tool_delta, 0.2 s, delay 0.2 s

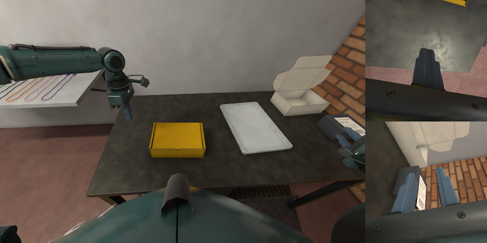R 620 405 324, 27 14 95, 4 -99 13, 29. L -209 366 380, 0 99 -11, 0 -11 -99, 0. Base. Head -2 46. Camera 550, 0 72 69, 100 0 0

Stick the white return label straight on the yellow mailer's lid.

R500500500 L501500500500500500500 B502452500
